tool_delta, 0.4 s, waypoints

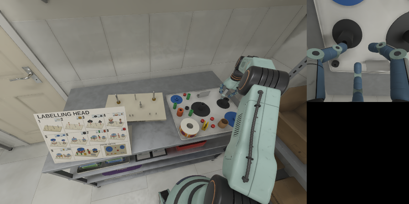R 509 621 594, 0 100 0, -96 0 26, 49, tips 0 -33 146, 28 16 147, -28 16 147. Base. Head -12 50. Camera 1565, 0 76 65, 100 0 0

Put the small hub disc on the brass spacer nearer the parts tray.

R492468514501500500501t500501500i500500500m500500500 B500500500
